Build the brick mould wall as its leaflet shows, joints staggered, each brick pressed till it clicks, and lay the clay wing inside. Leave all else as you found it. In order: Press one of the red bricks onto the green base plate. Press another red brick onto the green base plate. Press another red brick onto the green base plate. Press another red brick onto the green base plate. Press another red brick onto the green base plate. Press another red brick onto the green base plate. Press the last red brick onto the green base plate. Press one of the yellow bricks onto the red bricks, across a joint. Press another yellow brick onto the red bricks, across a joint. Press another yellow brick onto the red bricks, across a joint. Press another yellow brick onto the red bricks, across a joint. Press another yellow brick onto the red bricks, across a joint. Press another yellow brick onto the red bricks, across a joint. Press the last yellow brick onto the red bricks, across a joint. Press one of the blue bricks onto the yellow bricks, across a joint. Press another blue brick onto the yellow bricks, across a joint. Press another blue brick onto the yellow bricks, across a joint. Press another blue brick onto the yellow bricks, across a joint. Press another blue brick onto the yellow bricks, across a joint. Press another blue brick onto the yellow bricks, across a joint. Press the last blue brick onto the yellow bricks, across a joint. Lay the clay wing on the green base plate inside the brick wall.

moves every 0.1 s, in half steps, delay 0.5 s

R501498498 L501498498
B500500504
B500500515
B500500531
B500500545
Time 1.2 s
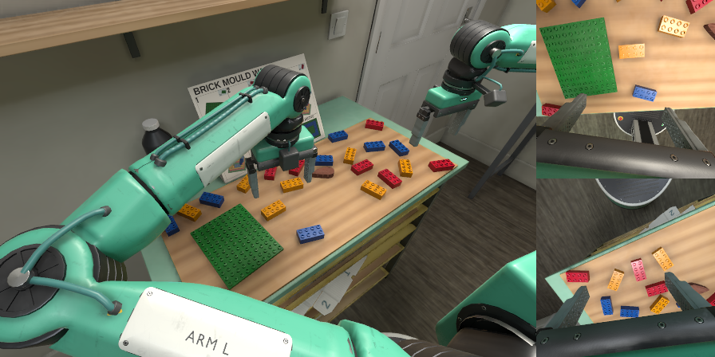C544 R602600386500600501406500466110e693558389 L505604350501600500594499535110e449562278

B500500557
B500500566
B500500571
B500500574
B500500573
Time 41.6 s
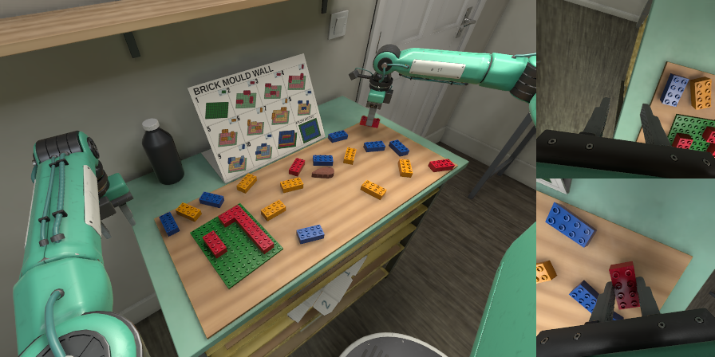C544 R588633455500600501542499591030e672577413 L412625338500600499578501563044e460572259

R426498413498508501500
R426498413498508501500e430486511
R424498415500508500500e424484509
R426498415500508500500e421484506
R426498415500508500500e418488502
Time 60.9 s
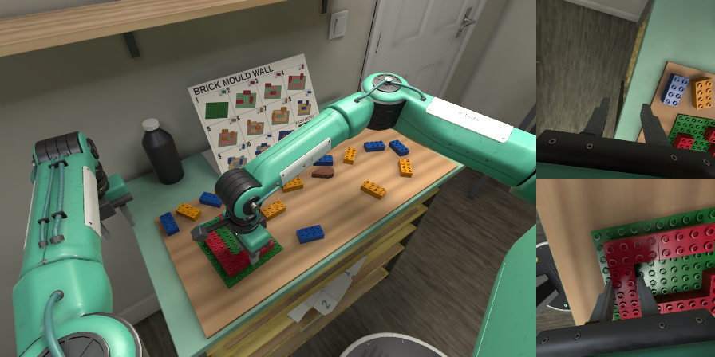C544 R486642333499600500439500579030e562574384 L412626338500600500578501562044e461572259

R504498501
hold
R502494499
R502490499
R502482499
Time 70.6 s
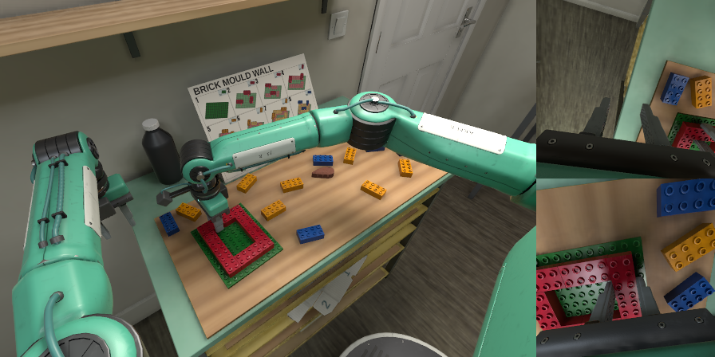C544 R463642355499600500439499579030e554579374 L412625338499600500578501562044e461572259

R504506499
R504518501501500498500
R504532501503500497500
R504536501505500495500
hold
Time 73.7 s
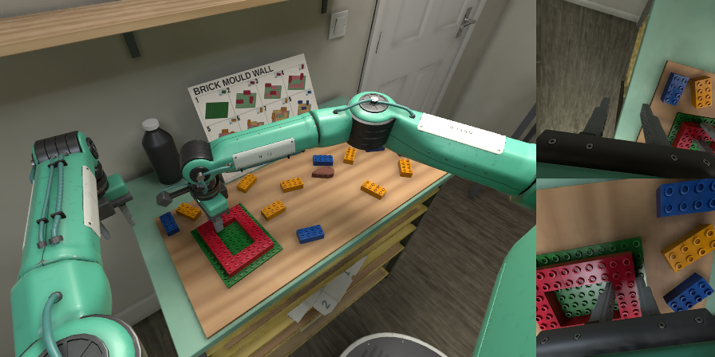C544 R463642355499600501439499579030e554579374 L412625338499600500578501562044e461572259

R506518498499500498500
R506530500503500495500
R506536500
hold
R506522498499500496500
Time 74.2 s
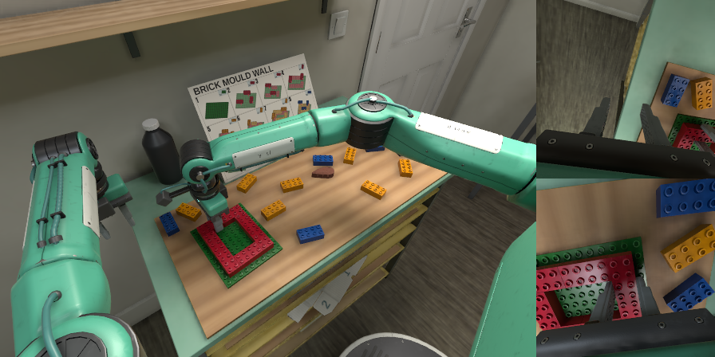C544 R463642355499600500439499579030e554579375 L411625338500600500578501563044e460571259

R506506498498500499500e498500499
R506502498
hold
hold
hold
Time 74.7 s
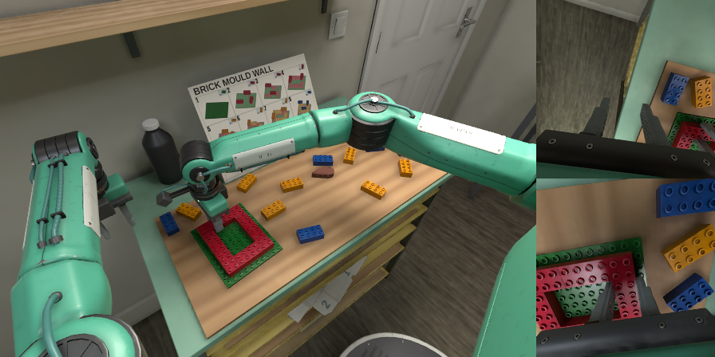C544 R463642355499600501439499579030e554579374 L412625338499600500578501562044e461572259

hold
R504516499499500498500
R504530501501500496500
R504534501503500495500
hold
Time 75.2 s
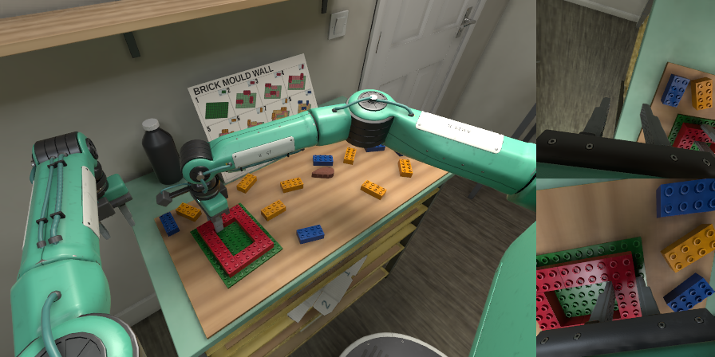C544 R463642355499600500439499579030e554578375 L411625338500600500578501563044e460572259

R504520501499500496500
R504506499498500499500
R504502499
hold
hold
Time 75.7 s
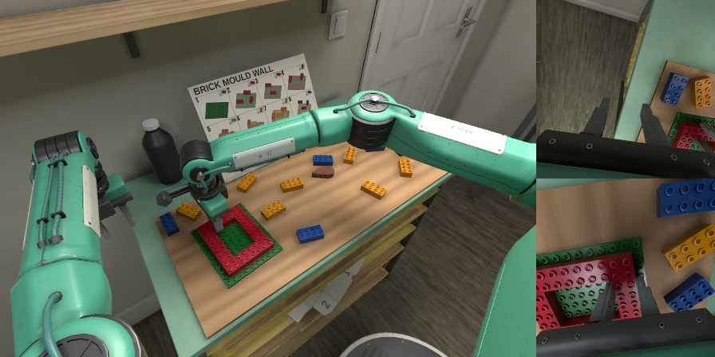C544 R463642355499600501439499579030e554579374 L412625338499600500578501562044e460571259

hold
R504516499501500498500
R506530500503500495500
R506534500
hold
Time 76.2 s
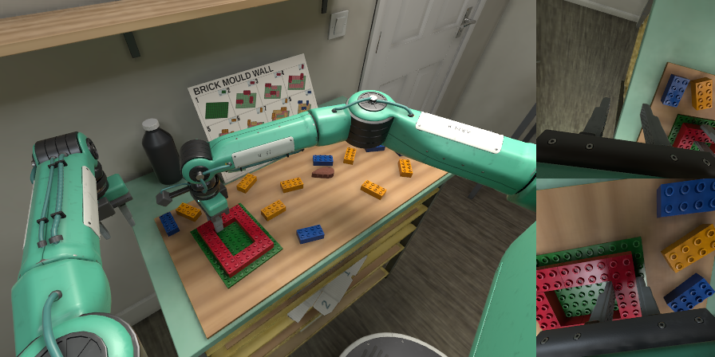C544 R463642355500600500439500579030e554578374 L411625338500600500578501563044e461572259

R504520499501500496500
R504506499498500499500
R504502499
R504502499498500501500
hold
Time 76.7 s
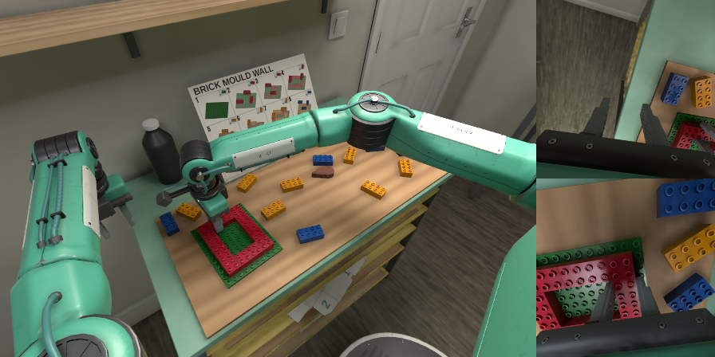C544 R463642355499600500439499579030e554579374 L412625338499600500578501562044e460571259

hold
R506514498501500498500
R506526498503500497500
R506530500503500495500
R506534500
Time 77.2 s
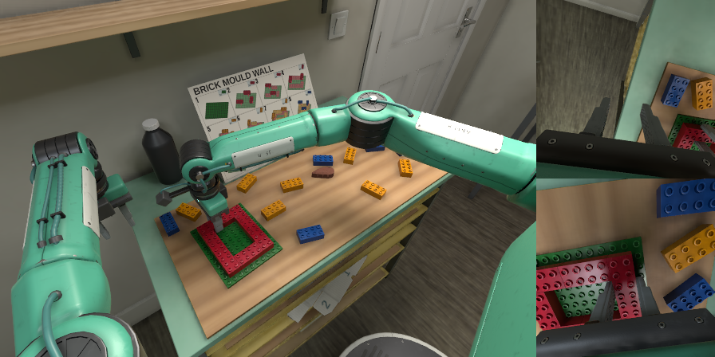C544 R463642355500600500439500579030e554578374 L411625338500600500578501563044e461572259

hold
hold
hold
hold
R506540500
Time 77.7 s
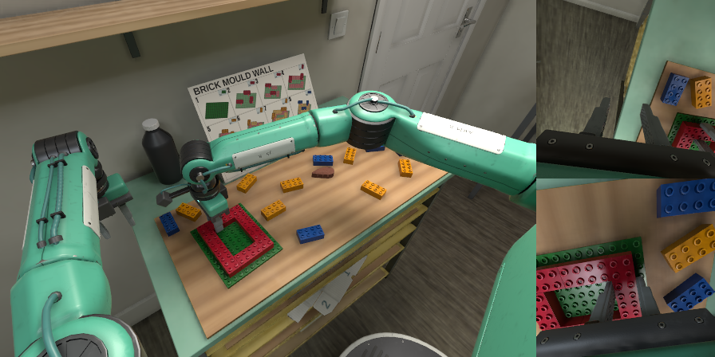C544 R463642355499600500439499579030e554579374 L412625338499600500578501562044e460571259

R506544500
R506544500
hold
R506524498501500498500
R504504499498500501500
R504500499
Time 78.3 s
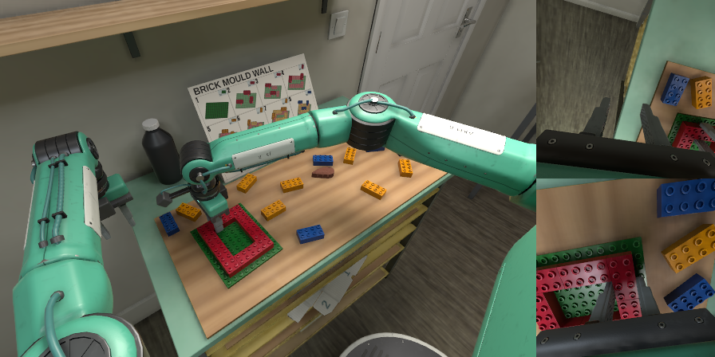C544 R463643355500600500439500579030e554579374 L412625338499600500578501563044e461572259

R504498499
hold
hold
hold
R504498499
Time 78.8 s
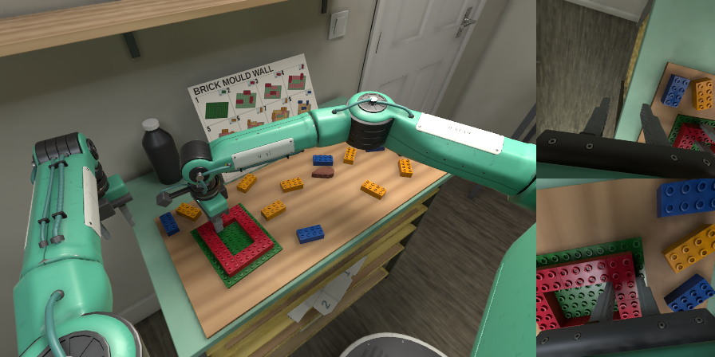C544 R463643356500600500439500579030e554579374 L411626338500600500578500562044e461572260

R504498499498500501514
hold
R502496499
hold
R504494499
R504488501
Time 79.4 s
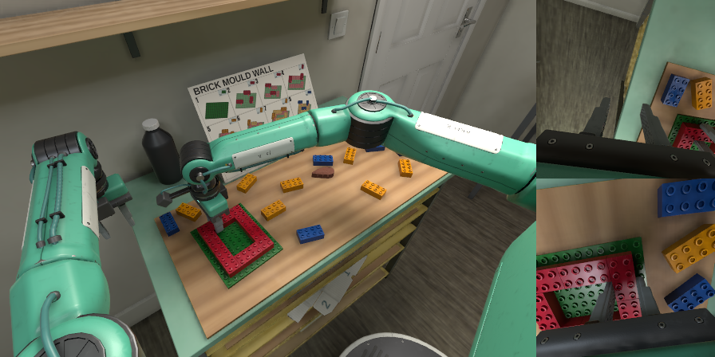C544 R463643355500600500439500579038e554579375 L411625338500600500578501563044e460571259

R505476503
R507458509500496500500
R514446519500490500500
R525452545500484500500
R536466569500482500500
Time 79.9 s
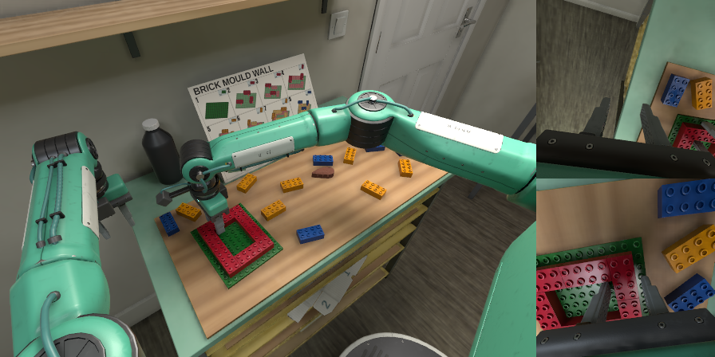C544 R463642355500600499439500579044e554578375 L411625338500600500578501563044e460571259

R543486588500480500500
R545500595502480499500
R548512597502480499500
R547520593500480500500
R543524586500480500500
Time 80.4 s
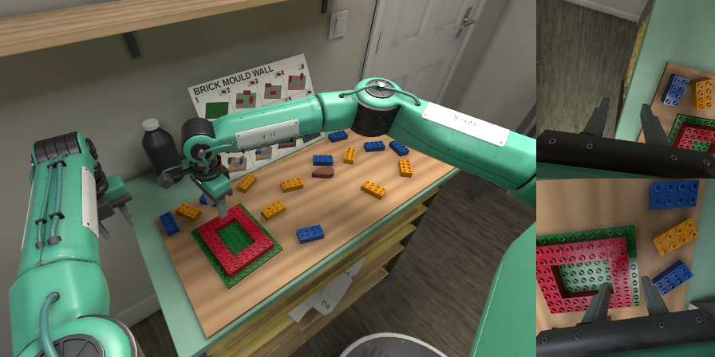C544 R466631362500600499432500574044e557573378 L411625338500600500578500563044e460571259

R535524573500482500500
R523516545500486500500
R515508523500490500500
hold
hold
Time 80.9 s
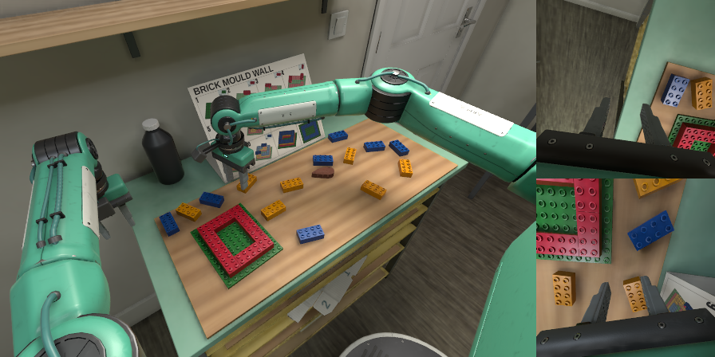C544 R477633386500600500420500560044e569574392 L411625338500600500578501563044e460571259

hold
hold
hold
hold
hold
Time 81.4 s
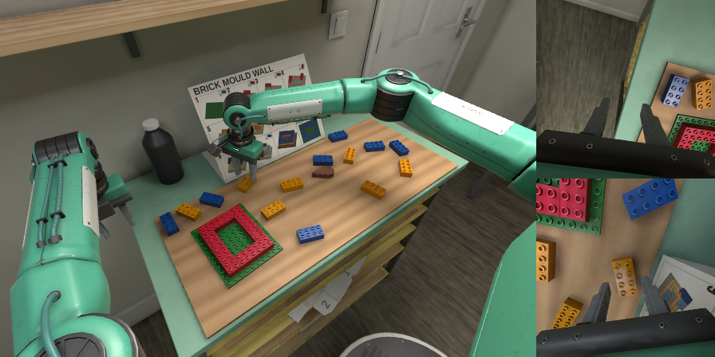C544 R481637395500600500415500552044e575576397 L411625338500600500578501563044e460571259

R501498498
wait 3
R504510501
R504524501
R504532501
R502530499
R502520499502498501500
R502510499502498501476
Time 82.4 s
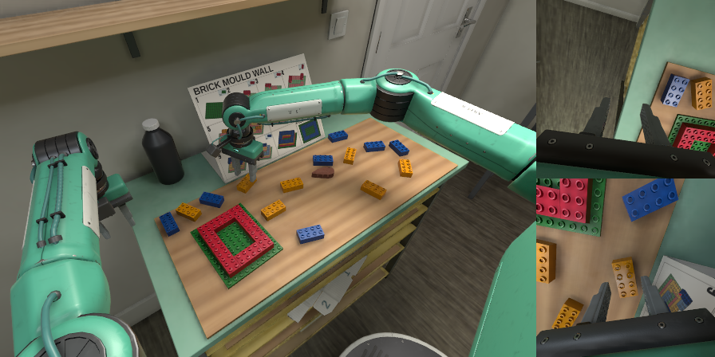C544 R481637395500600500415500552044e574577397 L411625338500600500578501563044e460571259

R504502499500500500500
R504500499
R502500499
hold
R501494498
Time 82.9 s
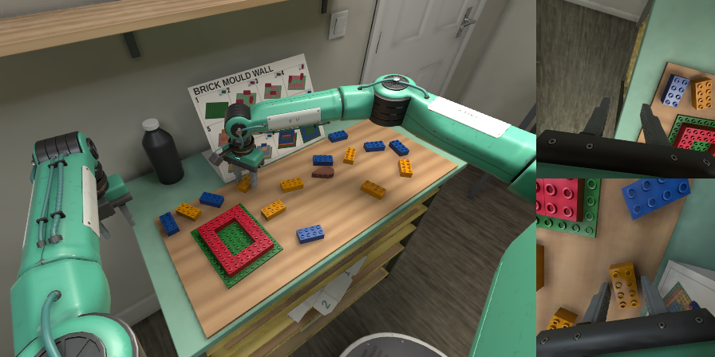C544 R481644395500600500414500552044e574580397 L411625338500600500578501563044e460571259

R501486496500502500500
R495470481500508500500e490484488
R490458463500514500500e478478481
R479452439500518500500e467474470
R470454421500520500500
R465462412500522500500
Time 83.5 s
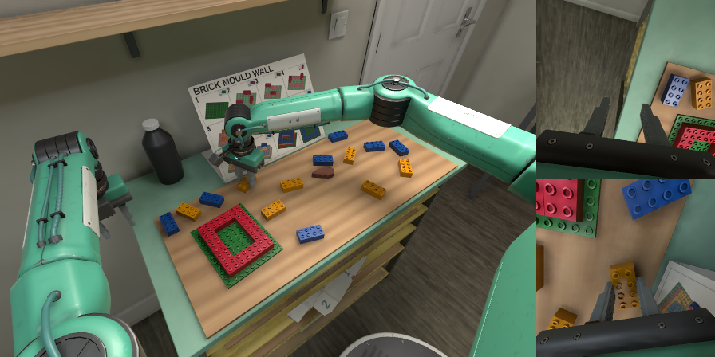C544 R481644395500600500415500552030e574580397 L411625338500600500578501563044e460571259

R467472410500520500500
R467488410501520502500
R468498415501520502500
R475512432498520501500
R484520450498518501500
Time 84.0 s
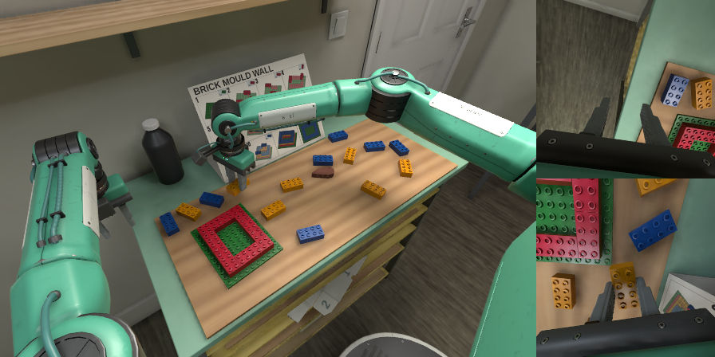C544 R475633381500600500423500564030e569574391 L411625338500600500578501563044e460571259

R493518475
R500510492501504502500
hold
R504500501
hold
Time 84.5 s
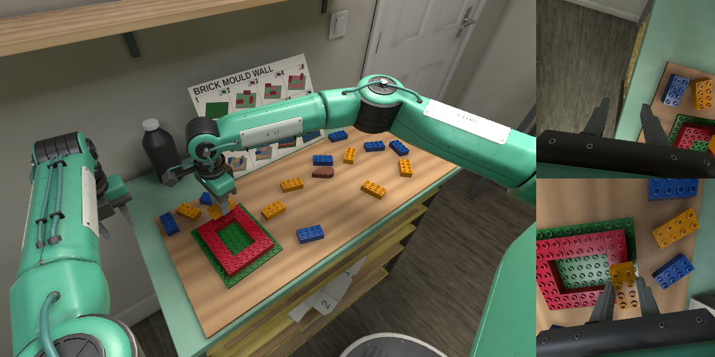C544 R467633360500600500436500577030e559573380 L411625338500600500578500562044e460571259

hold
R504502499
R505504496502500499500
R506506498
R504510499
R502528499
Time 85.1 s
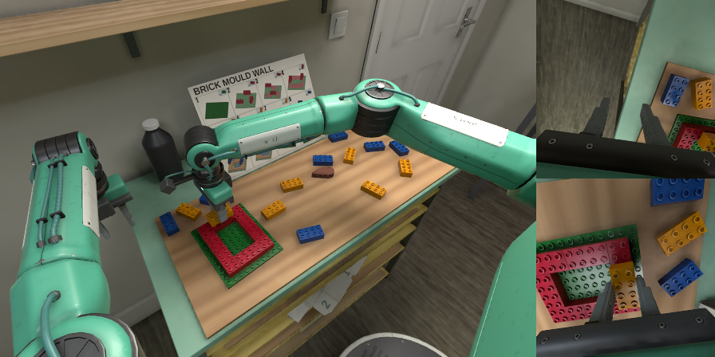C544 R466635358499600500439500579030e557574378 L411625338500600500578501563044e460571259

R502544499
R502550499
hold
R504524499
R504506499
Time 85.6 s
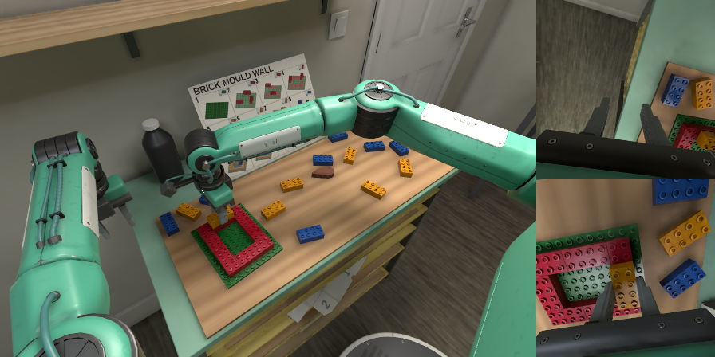C544 R466637358500600501439499579030e557575378 L411625338500600500578501563044e460571259

R504500499
hold
hold
hold
R504498499499500498514
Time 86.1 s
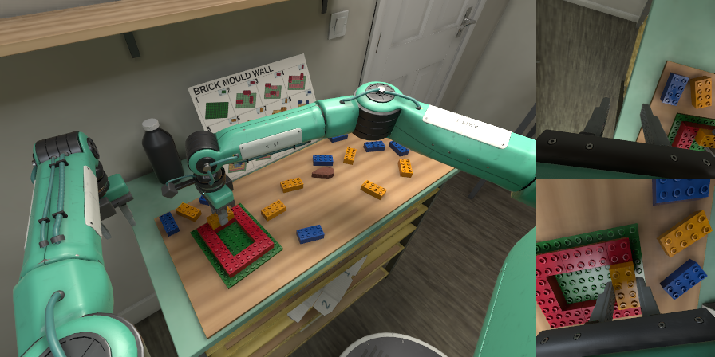C544 R466638358499600501439498579030e557575378 L412626338500600500578501562044e461572260

hold
hold
R504496501
R504488501
R504478501
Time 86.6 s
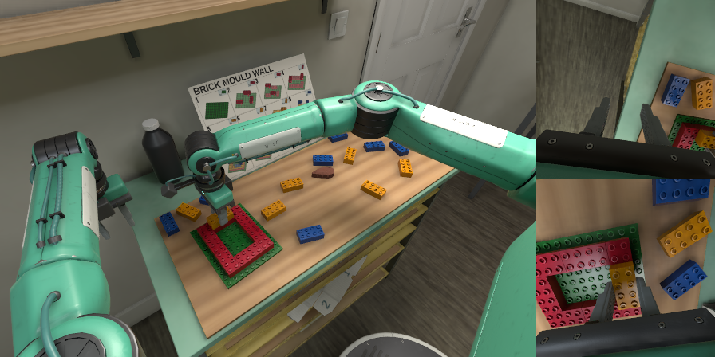C544 R466638358499600501439498579032e557575378 L411625338500600500578501563044e460571259

R509460504499498502500
R520446511499494502500
R545448527500490500500
R568462541499488498500
R586482555500488500500
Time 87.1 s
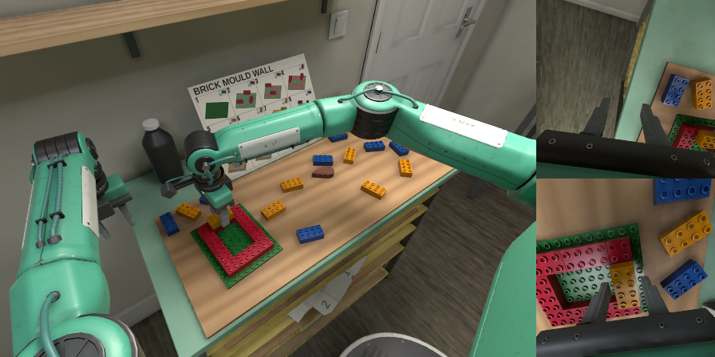C544 R466637358500600501439499579044e557574378 L411625338500600500578501563044e460571259

R594494561500488500500
R599504564499486498500
R598508562499486498500e588500563
R598510562499486498500
R601510563499488498500
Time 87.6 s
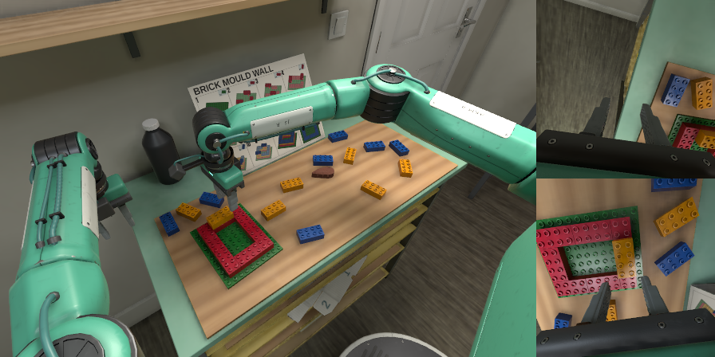C544 R477626364499600501433499574044e569568390 L411625338500600500578500563044e460571259

R601512563498488499500
R599514564498486501500
R596514562500486500500
R598512562501486498500e595510528
R598512562499488498500e595508521
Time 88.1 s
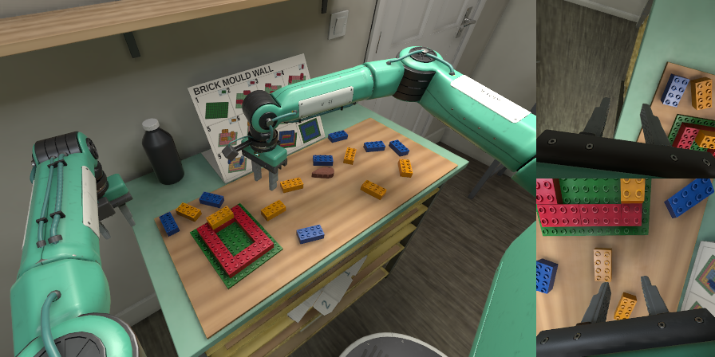C544 R499627379499600501425499566044e589567405 L411625338500600500578501563044e460571259

R596512561500488500500
R596512562500486500500
R598512562500486500500
R598512560499488498500
R596512561499488498500e590512496
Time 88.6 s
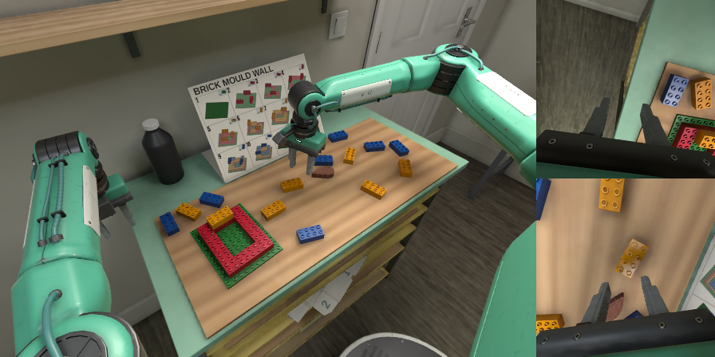C544 R527631398500600500417499556044e621571417 L412625338500600500578501562044e460571259

R586510557500486500500
R576508547502486499500
R552506531502490499500
R527502515499494498500
R510500506
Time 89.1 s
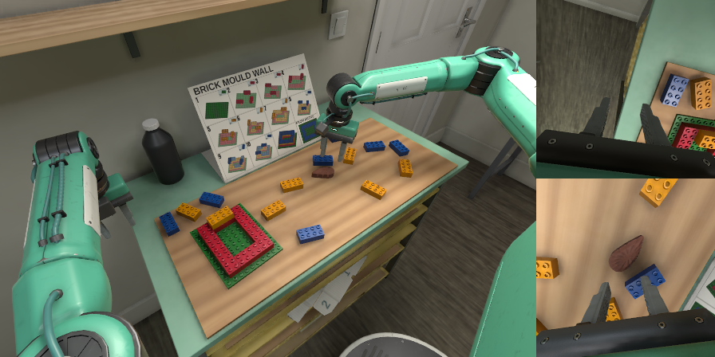C544 R550635413499600500412499547044e643574418 L412625338500600500578501562044e460572259

hold
hold
hold
hold
hold
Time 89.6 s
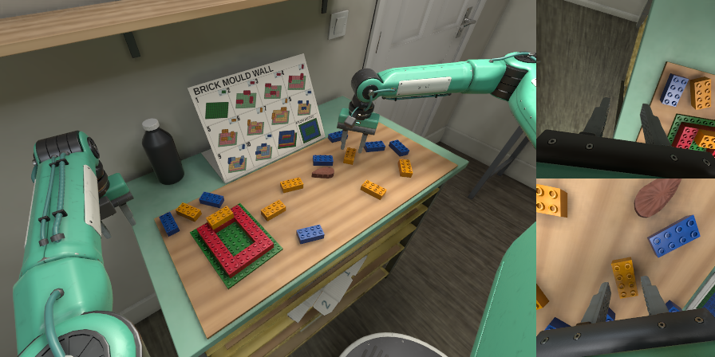C544 R566637424500600500407500537044e659577416 L412625338499600500578501563044e460571259

R497496497
hold
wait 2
R501510498
R501522498
R501530498500498500500
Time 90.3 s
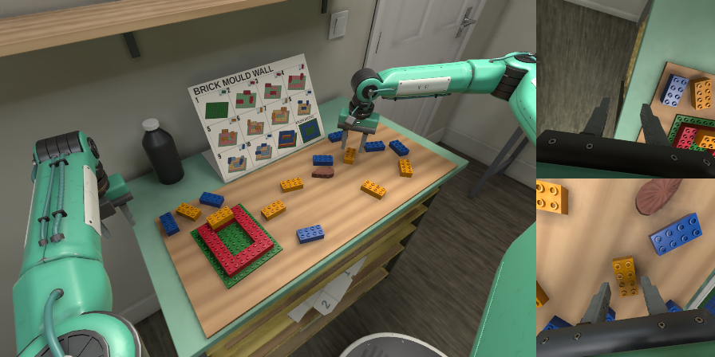C544 R566637424500600500407500537044e659577416 L412625338500600499578501563044e460571259

R501530498
R501520496
R501510498502500499476
R499502498
R499500498
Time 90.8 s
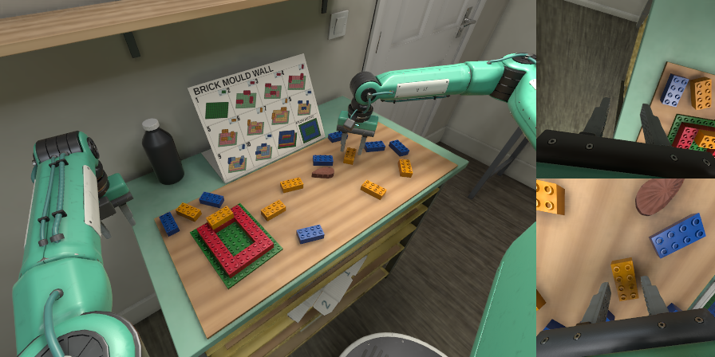C544 R566640424500600500407500537044e659578416 L412625338500600500578501563044e460571259

hold
hold
R499492498
R496482495501498502500
R484460481501488502500
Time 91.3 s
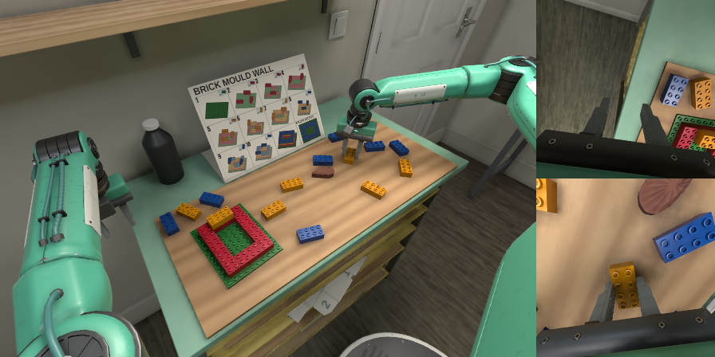C544 R566644424500600500407500536030e658579417 L412625338500600500578501563044e460571259

R470448467500480500500e468478505
R448452448500476500500e442474508
R432466434500474500500e424478509
R423482424500472500500e413484508
R422494422500474500500e408490505
R422498422500474500500e407492501
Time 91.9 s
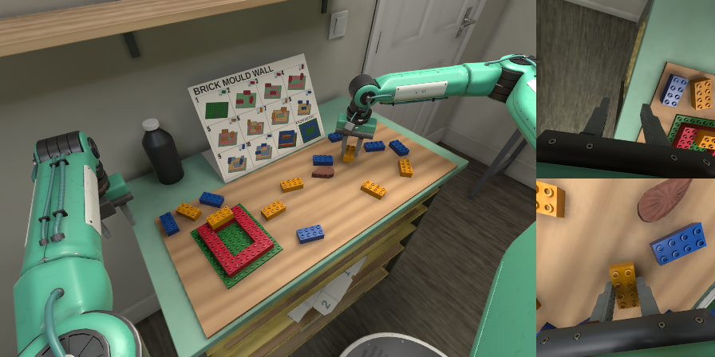C544 R564639422499600500405499531030e658578417 L412625339499600499578501563044e460572259

R423498424500472500500e401496496
R423498424500472500500e402496492
R423498424500474500500e401496486
R422498422499474502500e399498480
R422500422499472502500e404500477
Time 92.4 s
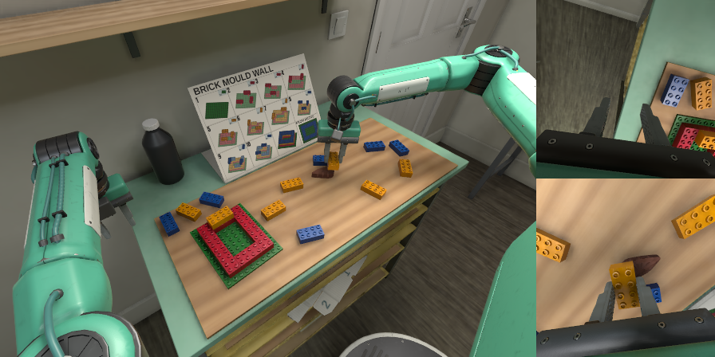C544 R546634404500600500400500508030e640573418 L412625338500600499578501563044e460572259

R423498424501472502500
R423498424500474500500
R423498424500474500500
R421498424501472502500
R423498426501472502500
